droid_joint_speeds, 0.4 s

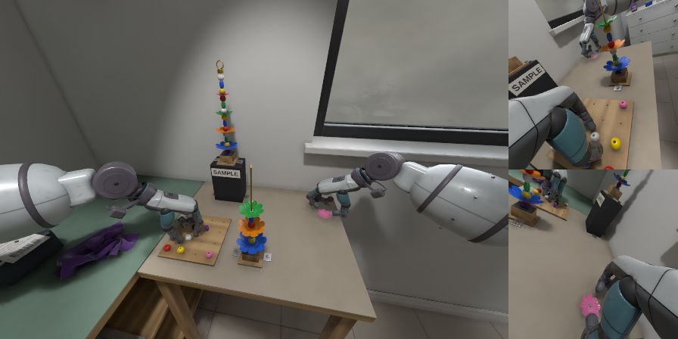R joints 105 51 -69 98 92 -62 -24, 777 -167 818, 0 0 -100, 42 91 0, 28, tips 24 25 133, 24 92 135, 9 54 93. L joints 112 81 -83 124 98 -50 -10, 582 283 828, -11 -9 -99, -64 76 0, 13, tips 21 -34 153, 23 -82 155, 9 -54 92. Torso joints 297. Base. Head 10 30. Camera 262 15 1272, 85 15 -50, 17 -99 0

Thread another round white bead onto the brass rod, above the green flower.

[0.00, 0.00, 0.00, 0.00, 0.00, 0.00, 0.00, 0.76, 0.000, 0.000, 0.000, 0.000, 0.000, 0.000, 0.000, 0.000, 0.000, 0.00, 0.00, 0.00, 0.00, 0.00, 0.00, 0.00, 0.96, 0.000, -0.014, 0.000, 0.002, 0.016, 0.000, 0.000, 0.000, 0.000, 0.000, 0.000, 0.000, 0.000, 0.00, 0.00]
